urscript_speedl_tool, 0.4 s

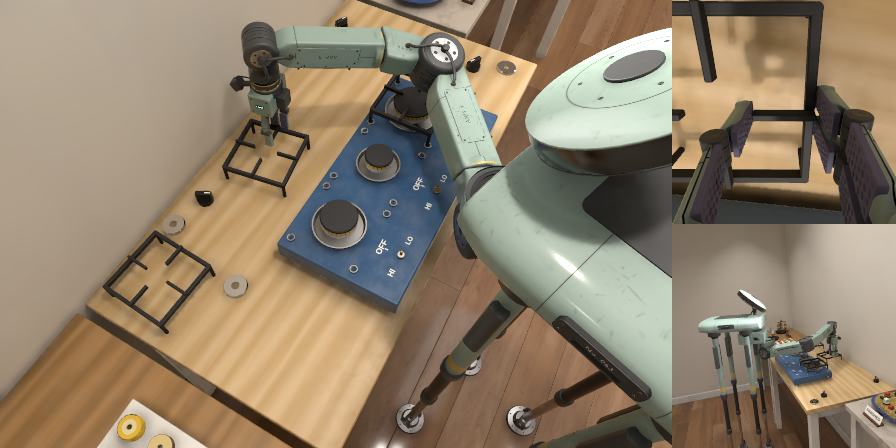R -150 915 783, 0 100 0, 35 -1 94, 49. Base. Camera 983, 0 87 50, 100 0 0

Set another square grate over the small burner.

speedl(in_tool([-0.034, -0.002, -0.199, 0.00, 0.00, -0.22]), a=5)
rq_move(173)
set_base([0.000, 0.000, 0.000])
